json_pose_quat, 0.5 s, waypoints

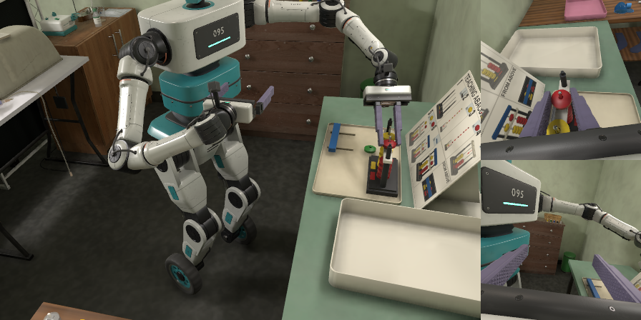R 345 -99 1110, -34 94 -7, 94 35 3, 128. L 703 105 959, 45 -61 -65, -81 -59 0, 37. Base. Camera 1070 -919 1645, -56 59 -58, 75 65 -6
{"right": {"position": [0.345, -0.099, 1.110], "rotation": [0.554, -0.409, -0.606, -0.399], "gripper": 0.128}, "left": {"position": [0.703, 0.105, 0.959], "rotation": [0.189, 0.811, -0.410, 0.372], "gripper": 0.037}, "base": [0.000, 0.000, 0.000]}

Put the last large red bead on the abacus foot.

{"left": {"position": [0.703, 0.106, 0.950], "rotation": [0.188, 0.812, -0.409, 0.372], "gripper": 0.052}}
